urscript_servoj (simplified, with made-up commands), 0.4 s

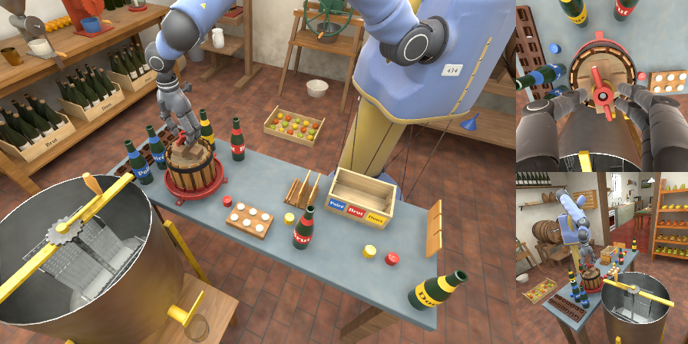R joints 8 131 -67 83 -38 47 31, 220 -1072 261, 0 0 -100, 69 72 1, 49, tips 0 -36 177, 15 35 178, -15 35 178. Torso joints 609. Base. Camera 919 -941 824, -65 12 -75, 18 98 1
servoj([0.1426, 2.2938, -1.1612, 1.4475, -0.6626, 0.8125, 0.5435])
rq_move(173)
set_thumb([0.000, -0.036, 0.177])
set_index([0.015, 0.035, 0.178])
set_middle([-0.015, 0.035, 0.178])
set_torso([0.609])
set_base([0.000, 0.000, 0.0000])

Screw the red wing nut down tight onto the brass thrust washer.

servoj([0.1270, 2.3024, -1.1690, 1.4526, -0.6346, 0.8216, 0.4694])
rq_move(229)
set_thumb([0.000, -0.021, 0.177])
set_index([0.015, 0.020, 0.178])
set_middle([-0.015, 0.019, 0.178])
set_base([0.000, 0.000, -0.0001])
